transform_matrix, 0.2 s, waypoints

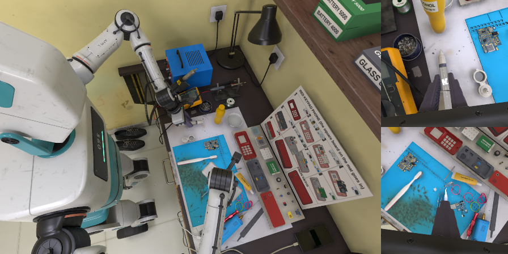R 504 -152 120, 22 13 -97, 51 -86 0, 0. L 462 179 18, 38 -4 -92, -12 -99 0, 19. Base. Camera 333 -268 898, 13 43 -89, 97 -26 2
right matrix: 0.833 0.508 0.220 0.504 0.490 -0.861 0.133 -0.152 0.257 -0.003 -0.966 0.120; gripper: 0.000
left matrix: 0.916 -0.117 0.384 0.462 -0.108 -0.993 -0.044 0.179 0.387 -0.001 -0.922 0.018; gripper: 0.019
base: 0.000 0.000 0.000

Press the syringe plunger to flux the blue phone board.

right matrix: 0.833 0.508 0.220 0.503 0.490 -0.861 0.133 -0.152 0.257 -0.003 -0.966 0.120
left matrix: 0.915 -0.117 0.385 0.460 -0.108 -0.993 -0.044 0.168 0.388 -0.001 -0.922 0.062; gripper: 0.000
